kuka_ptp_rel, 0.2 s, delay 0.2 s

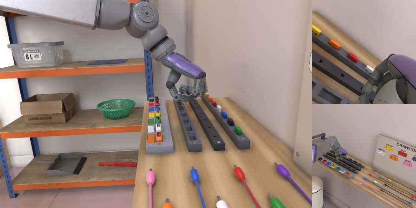R joints -31 76 160 -19 -45 33, 683 354 39, -3 -1 -100, 99 14 -4, 0, tips 18 38 104, 19 55 103, 7 35 83, -8 30 75, -18 32 67. Torso joints 697. Base. Camera 740 -242 212, -22 94 -28, 98 21 -5

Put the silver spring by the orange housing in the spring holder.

PTP_REL {A1 -1.92, A2 -0.41, A3 21.6, A4 -1.33, A5 -0.29, A6 2.60}
